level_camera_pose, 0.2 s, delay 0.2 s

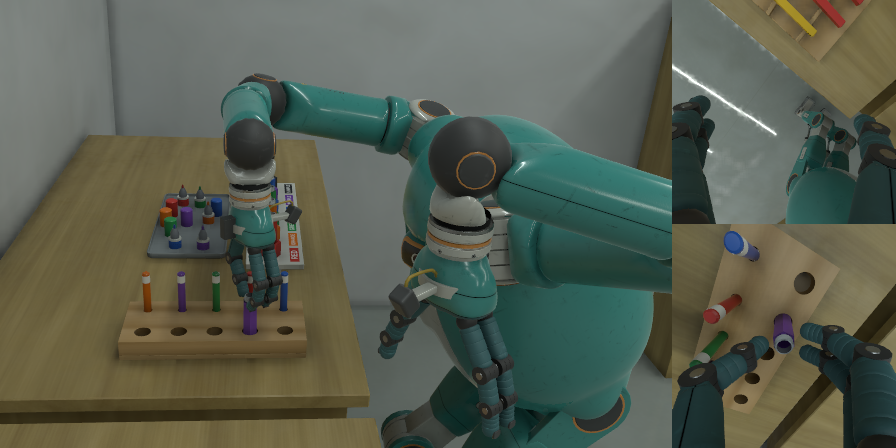R -99 556 981, 1 100 -2, 59 -2 -80, 28, tips 0 -23 145, 12 23 146, -12 22 147. L 128 439 618, 0 100 0, -65 0 76, 126, tips 0 75 145, 12 -74 147, -12 -74 147. Base. Camera 653, 2 40 91, 100 -5 0
R475639495501600498559498420028t500500500i500500500m500500500 L532610405500600500435500576126t500500500i500500500m500500500 B500500500

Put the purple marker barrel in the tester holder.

R475642496501600498559498420017t500507500i500495500m500493500
